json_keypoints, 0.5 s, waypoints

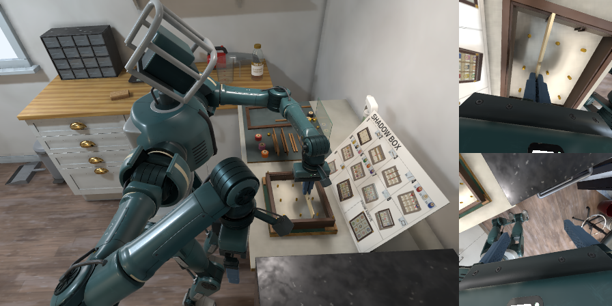R 299 -380 310, 0 1 -100, 0 -100 -1, 110. L 479 -4 83, 0 0 -100, -98 -20 0, 3. Base. Camera 355 -660 834, -16 73 -67, 98 17 -5
{"right": {"points": [298.4, -380.6, 430.0, 298.4, -314.8, 310.4, 298.6, -444.8, 309.6]}, "left": {"points": [479.5, -4.3, 202.5, 468.1, -6.4, 82.6, 490.4, -1.9, 82.5]}, "base": [0.0, 0.0, 0.000]}

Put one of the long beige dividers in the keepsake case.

{"right": {"points": [298.4, -380.7, 430.1, 298.4, -315.0, 310.5, 298.7, -445.0, 309.7]}, "left": {"points": [478.5, -4.7, 200.6, 467.8, -6.4, 80.6, 487.7, -2.4, 80.5]}, "base": [-0.2, 0.1, 0.000]}
